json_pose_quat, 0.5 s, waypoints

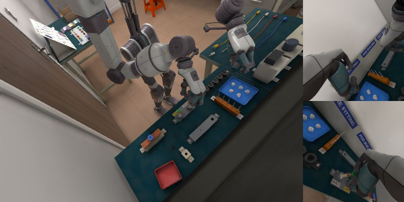R 443 -248 883, -15 -38 -91, 93 -36 -1, 3, tips 24 40 133, 27 72 135, 9 55 84. L 581 -53 965, 36 -24 -90, -61 67 -42, 14, tips 24 -34 133, 26 -83 135, 9 -54 93. Camera 612 -537 1470, -47 29 -83, 78 58 -24
{"right": {"position": [0.443, -0.248, 0.883], "rotation": [0.115, 0.806, 0.555, -0.172], "gripper": 0.003, "thumb": [0.024, 0.040, 0.133], "index": [0.027, 0.072, 0.135], "middle": [0.009, 0.055, 0.084]}, "left": {"position": [0.581, -0.053, 0.965], "rotation": [0.124, -0.365, 0.904, -0.184], "gripper": 0.014, "thumb": [0.024, -0.034, 0.133], "index": [0.026, -0.083, 0.135], "middle": [0.009, -0.054, 0.093]}}

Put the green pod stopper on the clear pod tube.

{"right": {"position": [0.444, -0.247, 0.867], "rotation": [0.115, 0.806, 0.555, -0.171], "gripper": 0.000, "thumb": [0.025, 0.043, 0.132], "index": [0.028, 0.069, 0.134]}, "left": {"position": [0.581, -0.052, 0.966], "rotation": [0.125, -0.365, 0.904, -0.184], "thumb": [0.024, -0.033, 0.133], "index": [0.025, -0.083, 0.135], "middle": [0.009, -0.054, 0.092]}}
